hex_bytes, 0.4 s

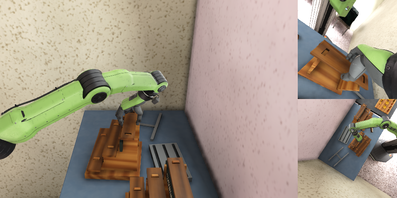R -56 590 981, 0 99 12, -100 0 3, 48, tips 15 15 124, 23 78 126, 6 79 125, -10 43 56. Base. Camera 800, 2 44 90, 100 -4 0

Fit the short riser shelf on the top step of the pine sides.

8057FD829800800800A6C800800800800800800800800800800800800800800800
